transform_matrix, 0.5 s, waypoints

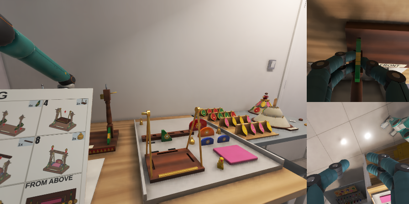R 363 -407 327, 1 1 -100, -65 76 0, 29, tips 0 -24 145, 12 23 146, -12 23 147. L 170 680 87, -26 -42 -87, 85 -52 0, 3, tips 0 10 145, 12 -10 146, -12 -9 146. Base. Head 46 11. Camera 173 67 285, 68 70 -20, 72 -70 0
right matrix: -0.762 -0.648 0.012 0.363 -0.648 0.762 0.012 -0.407 -0.017 0.001 -1.000 0.327; gripper: 0.029; thumb: 0.000 -0.024 0.145; index: 0.012 0.023 0.146; middle: -0.012 0.023 0.147
left matrix: 0.456 0.853 -0.256 0.170 0.744 -0.523 -0.417 0.680 -0.489 -0.001 -0.872 0.087; gripper: 0.003; thumb: 0.000 0.010 0.145; index: 0.012 -0.010 0.146; middle: -0.012 -0.009 0.146
base: 0.000 0.000 0.000
head: 0.798 0.200

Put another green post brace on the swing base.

right gripper: 0.030; thumb: 0.000 -0.024 0.146
left matrix: 0.457 0.857 -0.238 0.167 0.740 -0.515 -0.432 0.674 -0.493 0.022 -0.870 0.078; gripper: 0.000; thumb: 0.000 -0.003 0.139; index: 0.012 0.002 0.141; middle: -0.012 0.002 0.140
head: 0.796 0.200
